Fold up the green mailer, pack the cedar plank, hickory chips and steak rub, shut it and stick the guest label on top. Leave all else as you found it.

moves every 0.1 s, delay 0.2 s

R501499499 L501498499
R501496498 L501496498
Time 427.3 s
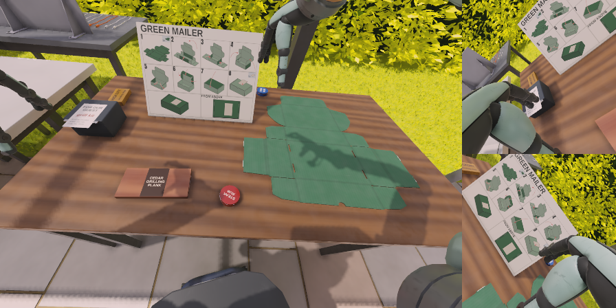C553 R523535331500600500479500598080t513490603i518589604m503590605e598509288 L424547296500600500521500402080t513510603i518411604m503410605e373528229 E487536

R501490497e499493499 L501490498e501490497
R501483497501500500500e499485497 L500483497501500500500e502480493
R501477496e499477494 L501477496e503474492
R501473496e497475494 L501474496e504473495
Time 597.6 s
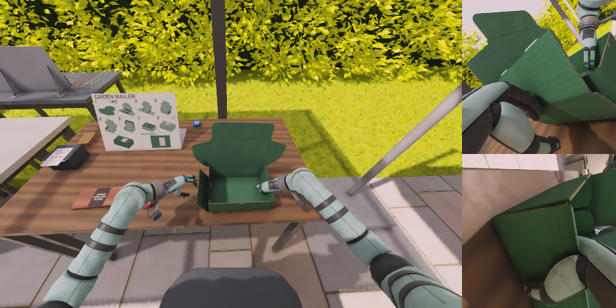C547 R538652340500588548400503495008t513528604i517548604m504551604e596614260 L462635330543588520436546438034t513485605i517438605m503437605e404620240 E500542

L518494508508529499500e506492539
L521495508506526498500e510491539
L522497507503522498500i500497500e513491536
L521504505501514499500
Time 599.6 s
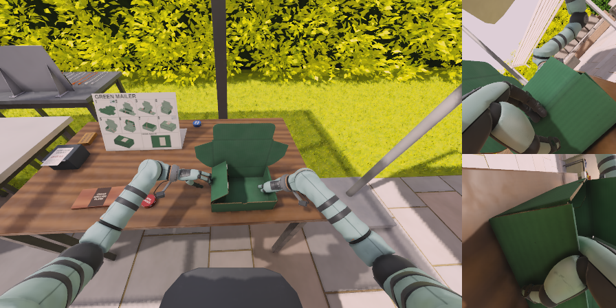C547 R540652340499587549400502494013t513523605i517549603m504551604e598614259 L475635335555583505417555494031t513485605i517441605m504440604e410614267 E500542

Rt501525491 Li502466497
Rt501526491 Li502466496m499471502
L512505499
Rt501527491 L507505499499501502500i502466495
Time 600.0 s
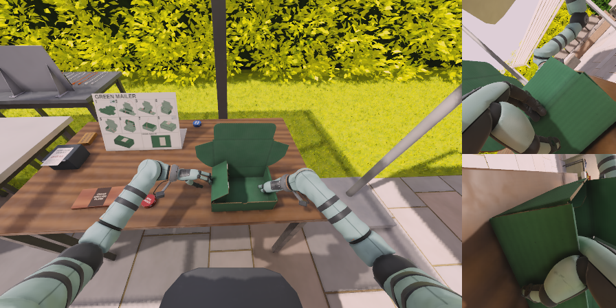C547 R541652340499587549400502494013t513524605i517549603m504551604e598614259 L475635336555583505417556494033t513485605i517439605m504438605e410614267 E500542

Rt501527490 L503505500i503467495
L500505500499502501500
Rt501527490 L498504500i502476496m499482501
L496503500499501502500i502482497m499488501
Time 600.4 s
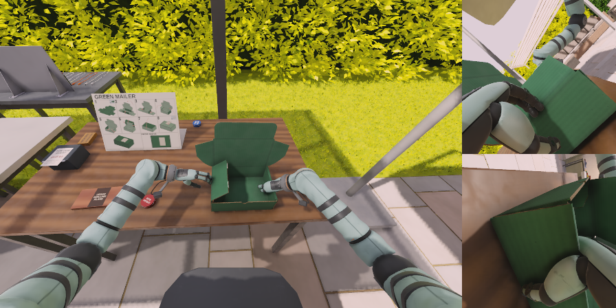C547 R540652340499587549400502494011t513525605i517549603m504551604e597614259 L472635335556583505417556495044t513485605i518428605m504428606e408613267 E500542

L495501500i502489498m499494501
L495498501i501495499m499498501
Rt501525490 L496493501499500501500i500501500m499502501
L497488500499500501500i499506501m499505501
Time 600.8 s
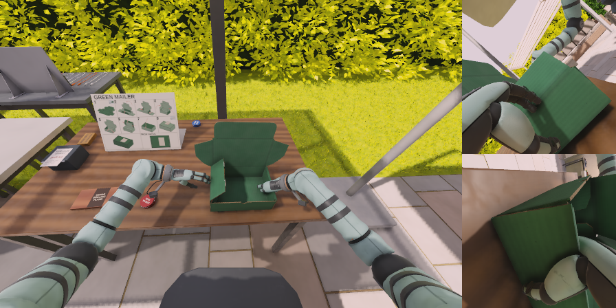C547 R539652340499588548400502494009t512528604i517549603m504551604e596614259 L468635335555583503417555496055t513485605i520416604m503419608e406612267 E500542

L499489500i498515502m499506500
Rt501520491i500498500 L500494500i498518501m500508499
Rt501518492 Li499514500m500509498
Li500508499m500509497
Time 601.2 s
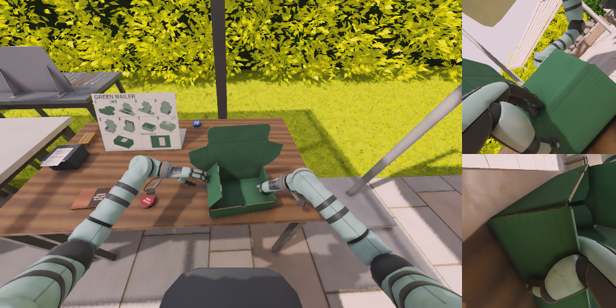C547 R538652340501588548400503495006t512532603i518550604m504551604e596614260 L468631335555584503416555496046t513485605i519425606m502426608e404611267 E500542

Rt501517492i500497499m500498499 Lm500507498
Rt501516492 Lm501504498
Rt501516493i500496499 L501500501m501502499
Rt501515493i499496499 L502500502
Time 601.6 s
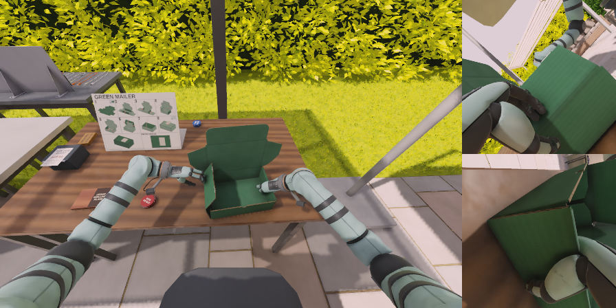C547 R538652340501587549400504495006t512532603i518550604m504551604e596614260 L468631335555584503416555496035t513485605i518436605m503437605e404611267 E500542

Lm500499501
Rt501515494 Li499500501
Rt501514494m500498499
Ri500496498 Lm500499500
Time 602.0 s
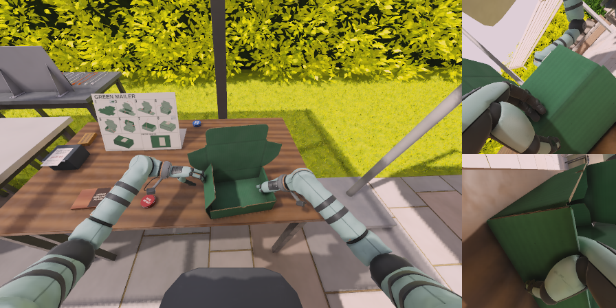C547 R538652340501587549400504495006t512531603i517549604m504551604e596614260 L468631336555584503416555496034t513485605i518437605m504438605e405611268 E500542

L501498500500499500500m500499500
R500510500t501513495 L502493500500496500500
R499511500i500496499m500498500 L504490500500493500500
Rt502512495 L510495501500493500500i501499499
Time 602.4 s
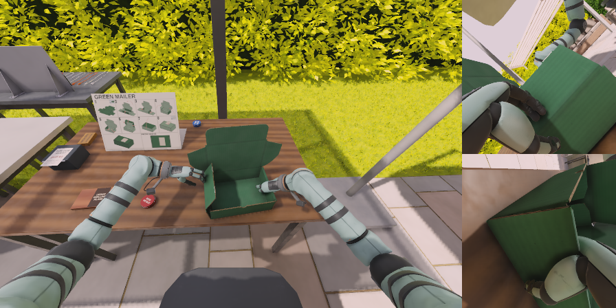C547 R538652340501587549400504495006t512531603i517549604m504551603e596614260 L468631335555584504416555495034t513485605i517437606m504437605e404611267 E500542

R500511500i500496499 L516502502500494500500
Rt502512496 L518508503
L516511503500498500500
L512515502
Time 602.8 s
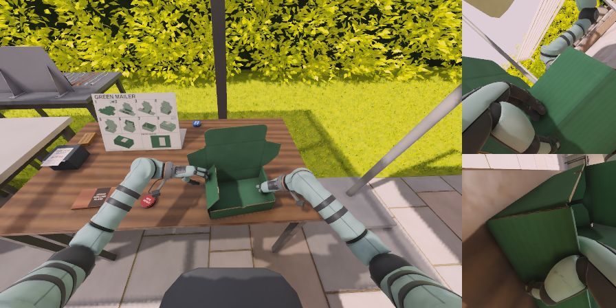C547 R538652340501588548400504495006t512530603i517548604m504550604e596614260 L473630336554584509417555487034t513485605i518437605m504437605e405613265 E500542

L508516502
L505510501
Rt502512496 L502504501
L501502501
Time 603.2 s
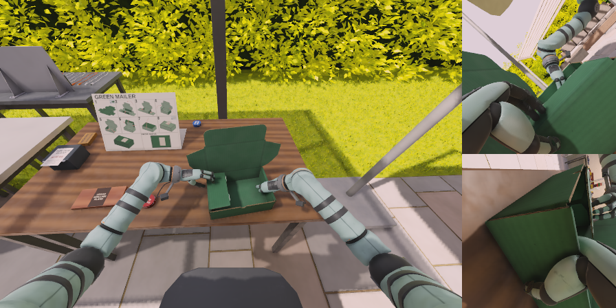C547 R538652340501587548400504495007t512529603i517548604m504550604e596614260 L477635337554583510418555486035t513485605i518437605m504437605e410615265 E500542

Rm500500499
L502503501499500502500t500498500i500502501m500499501
L504509500498500507500t500496499i499501500m500501500
L507515500498500512500t500492499i499503500m500503500
